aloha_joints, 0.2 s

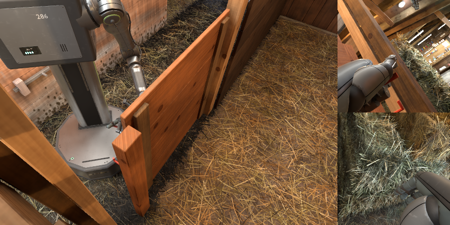R joints 56 71 112 76 -114 37, 570 -453 1288, 0 0 -100, 100 0 0, 114, tips 18 -13 147, 25 124 148, 5 125 149, -15 125 145, -33 123 122. L joints -32 11 111 115 -40 -105, 372 220 753, 66 -45 -60, -51 32 -80, 0, tips 65 -119 93, 27 -57 72, 6 -55 69, -15 -55 69, -34 -53 78. Torso joints 732. Camera 935 312 1710, -57 15 -81, 20 98 4
[-0.558, 0.191, 1.943, 2.000, -0.698, -1.831, 0.00, 0.065, -0.119, 0.093, 0.027, -0.057, 0.072, 0.006, -0.055, 0.069, -0.015, -0.055, 0.069, -0.034, -0.053, 0.078, 0.984, 1.233, 1.950, 1.321, -1.996, 0.646, 1.00, 0.018, -0.013, 0.147, 0.025, 0.124, 0.148, 0.005, 0.125, 0.149, -0.015, 0.125, 0.145, -0.033, 0.123, 0.122, 0.732]

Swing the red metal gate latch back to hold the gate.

[-0.590, 0.173, 1.952, 2.053, -0.714, -1.904, 0.00, 0.065, -0.118, 0.093, 0.028, -0.059, 0.069, 0.006, -0.056, 0.066, -0.015, -0.056, 0.068, -0.034, -0.053, 0.078, 0.981, 1.241, 1.956, 1.330, -1.990, 0.651, 1.00, 0.018, -0.013, 0.147, 0.025, 0.124, 0.148, 0.005, 0.125, 0.149, -0.015, 0.125, 0.145, -0.033, 0.123, 0.122, 0.732]
